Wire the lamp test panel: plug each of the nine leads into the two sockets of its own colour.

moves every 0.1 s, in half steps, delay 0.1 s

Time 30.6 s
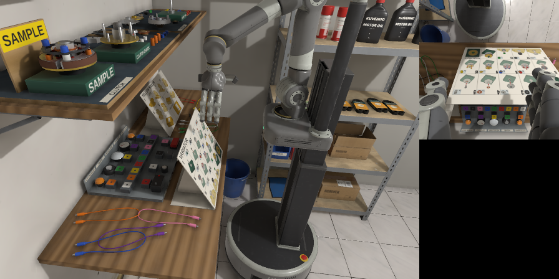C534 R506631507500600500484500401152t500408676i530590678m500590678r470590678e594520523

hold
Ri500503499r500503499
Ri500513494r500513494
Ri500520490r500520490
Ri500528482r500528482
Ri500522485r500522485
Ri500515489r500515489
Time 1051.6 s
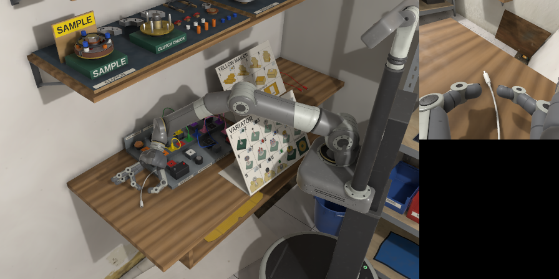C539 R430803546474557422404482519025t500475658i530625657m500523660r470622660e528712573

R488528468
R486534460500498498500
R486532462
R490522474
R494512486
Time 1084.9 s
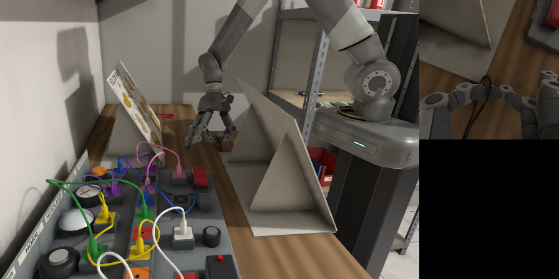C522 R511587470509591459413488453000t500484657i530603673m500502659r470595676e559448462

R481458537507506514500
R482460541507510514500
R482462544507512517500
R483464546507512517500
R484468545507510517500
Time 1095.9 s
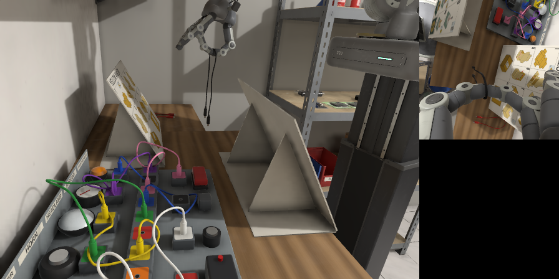C522 R502518488481594470412471463000t500484658i530609670m500503660r470598675e572387463

hold
hold
hold
hold
hold
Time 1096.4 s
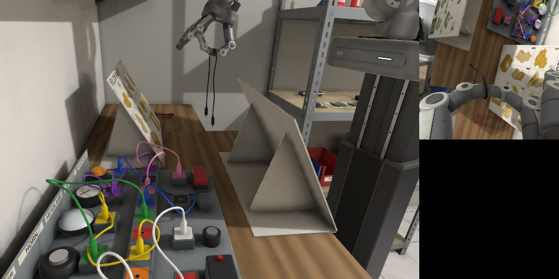C522 R502518488481594470412471463000t500484658i530609670m500503660r470598675e572387463

hold
hold
hold
hold
hold
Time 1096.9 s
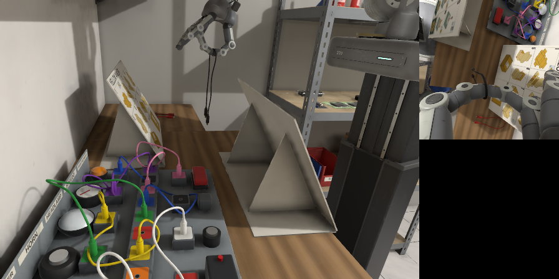C522 R502518488481594470412471463000t500484658i530609670m500503660r470598675e572387463

hold
hold
hold
hold
hold
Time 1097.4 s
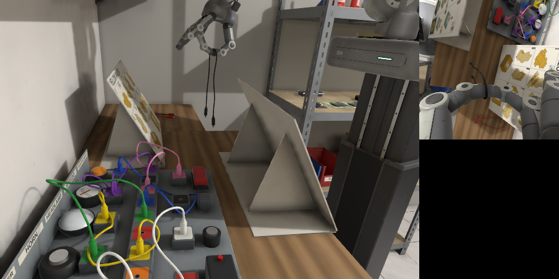C522 R502518488481594470412471463000t500484658i530609670m500503660r470598675e572387463

hold
hold
hold
hold
hold
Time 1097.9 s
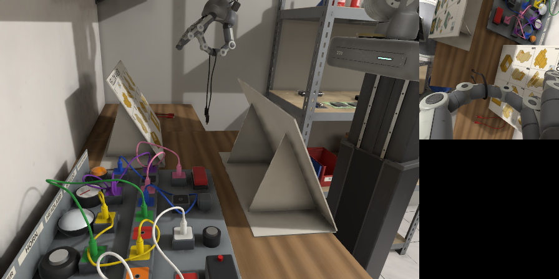C522 R502518488481594470412471463000t500484658i530609670m500503660r470598675e572387463

hold
hold
hold
hold
hold
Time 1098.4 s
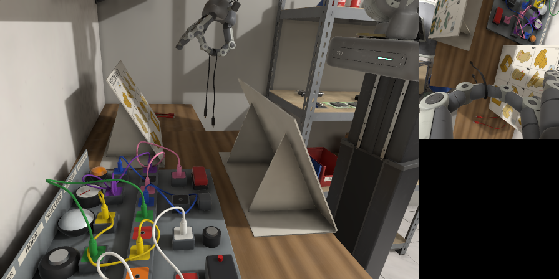C522 R502518488481594470412471463000t500484658i530609670m500503660r470598675e572387463

hold
hold
hold
hold
hold
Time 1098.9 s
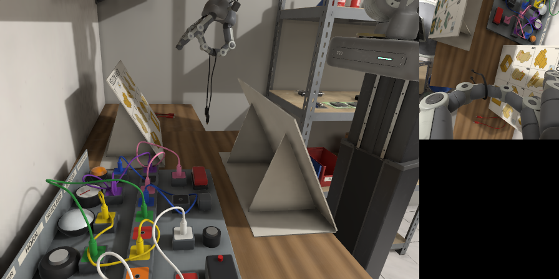C522 R502518488481594470412471463000t500484658i530609670m500503660r470598675e572387463

hold
hold
hold
hold
R493508512498518497500
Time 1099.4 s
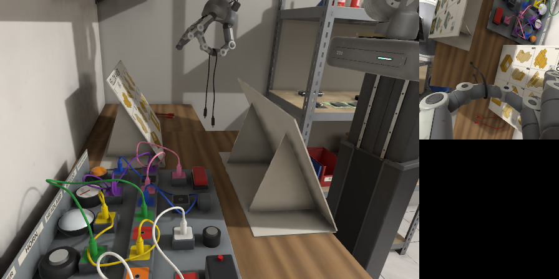C522 R502518488481594470412471463000t500484658i530609670m500503660r470598675e572387463

R487516523496534493500
R482522534494542492500r500499500
R481524540494548492500t500504498m500493496r500498501
R479524541494552492500t500505497i500499500m500492495
R481526540494554492500m500491494r500498501
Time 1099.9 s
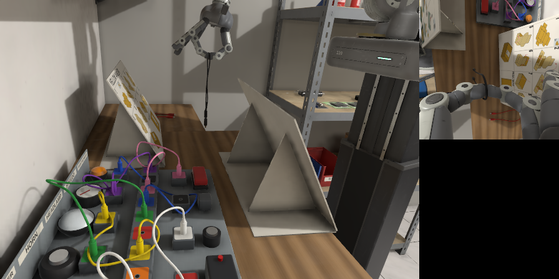C522 R498523496478594473403476498000t500484658i530609670m500502660r470597675e565391465

R481528540493556493500t500506497m500490494
R483528538491558494500m500489493
R485526539489560495500
R485526539489560495500
R487528538491556494500
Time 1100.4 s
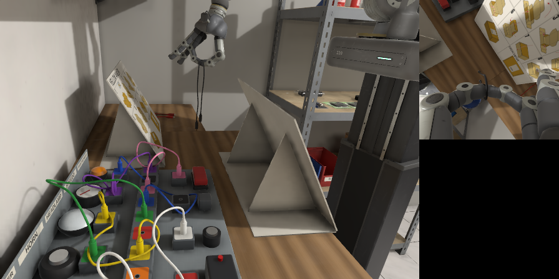C522 R493530506472593478413485547000t500484657i530602674m500502660r470595676e558397466

R488524532492550496500
R492512517496530498500
hold
Rm500491494r500499500
R500500500t500503499m500494497
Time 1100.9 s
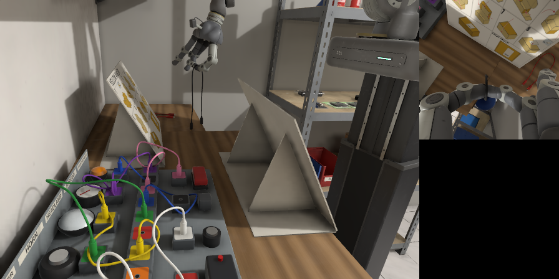C522 R490535513469594483435492576000t500484657i530602674m500502660r470595676e552401467

Rm500496498
Ri500507496r500502499
Rm500495497r500503499
Ri500507495
hold
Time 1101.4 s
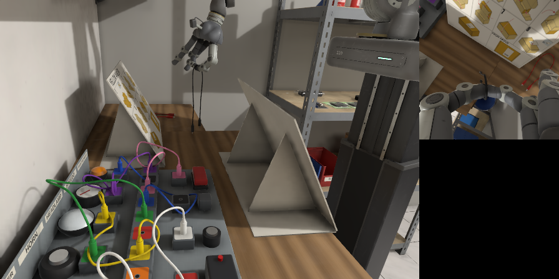C522 R490535513469594483435492575000t500484658i530604673m500502660r470595676e552401467

R500498500
Re502504492
hold
Re507508493
Re512512492
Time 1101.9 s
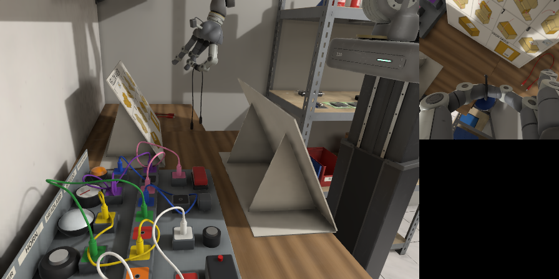C522 R490535513469594483435492575000t500484658i530603673m500502660r470597675e553402465

Re513514491
Re513514491
R500498500e513516491
Re515518490
Re517520489
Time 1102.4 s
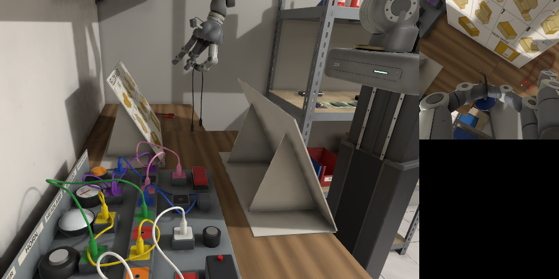C522 R490535513469593483435491575000t500484658i530603673m500502660r470597675e556406464

Re518522490
Re519524489
Re519526489
Re519526489
Re518526490
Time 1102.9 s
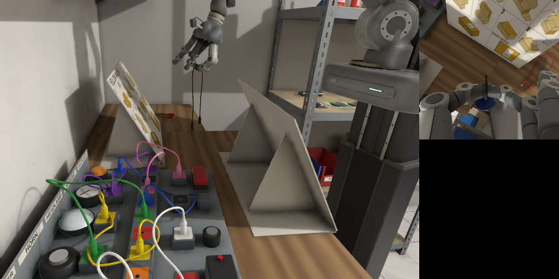C522 R490535513469593483435492575000t500484658i530603673m500502660r470597675e561412461

Re518526490
Re519528492
Re519528492
Re517528493
Re517528493
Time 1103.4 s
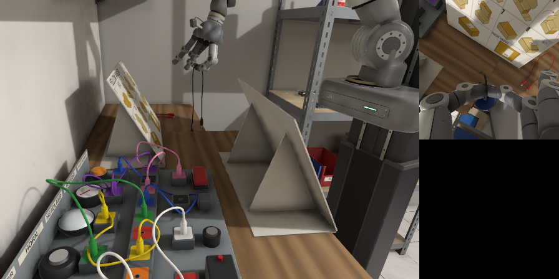C522 R490535513469594484435492575000t500484658i530603673m500502660r470597675e566420459

Re517530493
Re517530493
Re515530494
Re515530494
Re517532496
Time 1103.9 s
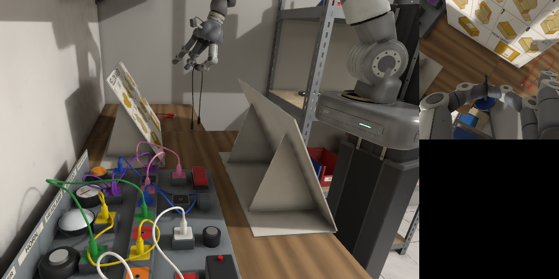C522 R490534513469594483435492575000t500484658i530603673m500502660r470597675e571428457

R499500498e514528495
Re509524496
R500502500e508518497
Re506516498
hold
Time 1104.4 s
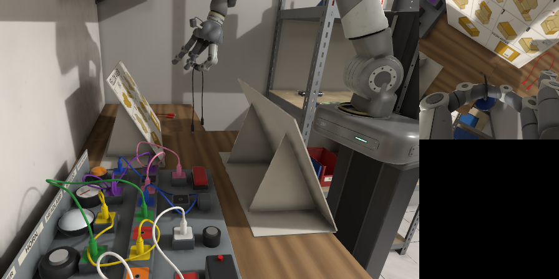C522 R490535513469594484435492575000t500484658i530603673m500502660r470597675e574435456

Re504510499
hold
hold
hold
hold
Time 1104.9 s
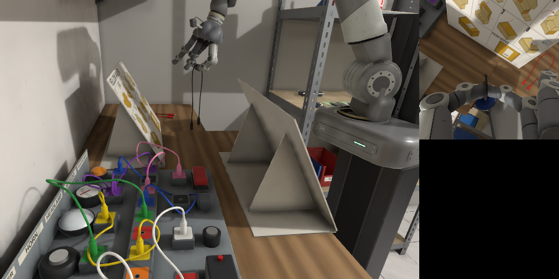C522 R490534513469594483435492575000t500484658i530603673m500502660r470597675e575437456

hold
hold
hold
hold
hold
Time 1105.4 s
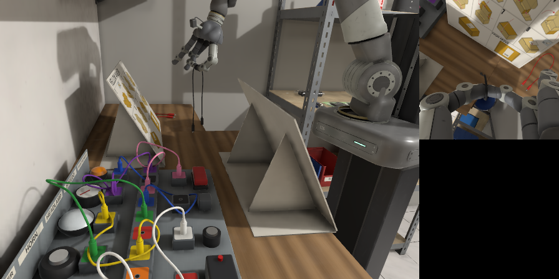C522 R490535513469594483435492575000t500484658i530603673m500502660r470597675e575437456

hold
hold
hold
hold
hold
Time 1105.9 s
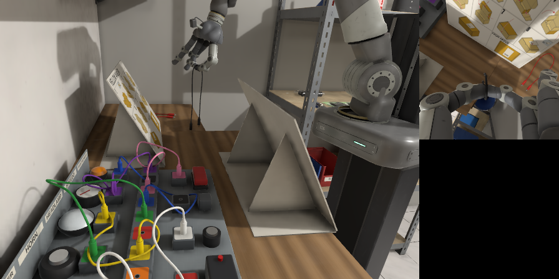C522 R490535513469594483435492575000t500484658i530603673m500502660r470597675e575437456

hold
hold
hold
hold
hold
